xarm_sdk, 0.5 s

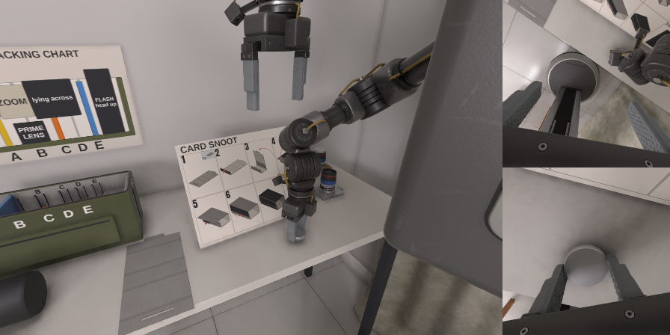R 412 -184 27, 1 0 -100, 15 -99 0, 52. L 385 -49 424, 0 0 -100, 0 -100 0, 110. Base. Camera 112 277 492, 65 -62 -43, -70 -72 -3
right.set_servo_cartesian([412.2, -184.1, 27.3, -179.9, -0.4, 8.8])
right.set_gripper_position(400)
left.set_servo_cartesian([384.7, -49.4, 424.3, -179.9, 0.1, 0.0])
left.set_gripper_position(850)
base.move(0.0, 0.0, 0.0)

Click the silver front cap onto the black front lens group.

right.set_servo_cartesian([407.5, -265.8, 86.2, -179.9, -0.3, 8.8])
right.set_gripper_position(324)
left.set_servo_cartesian([384.5, -49.4, 424.4, -179.9, 0.0, 0.0])
base.move(-0.1, 0.0, 0.0)
